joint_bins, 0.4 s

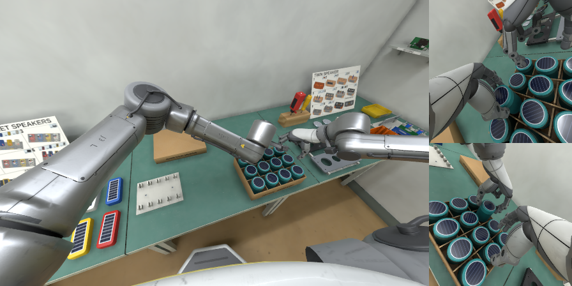R joints 23 101 -51 133 63 -26 23, 480 -398 152, 0 0 -100, 82 57 0, 68, tips 12 9 134, 26 93 136, 7 93 136, -11 43 71. L joints 93 4 -99 93 45 -62 98, 529 -277 124, 0 0 -100, -87 49 0, 49, tips 13 -18 134, 26 -84 135, 6 -83 135, -11 -46 60. Torso joints 733. Base. Camera 133 -15 650, 66 -9 -74, -14 -99 0

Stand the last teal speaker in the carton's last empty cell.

128 128 128 128 128 128 128 168 128 128 128 128 128 128 128 128 128 128 128 128 118 122 118 117 117 135 132 85 128 128 128 128 128 128 128 128 128 128 128 128 127 128 128 128
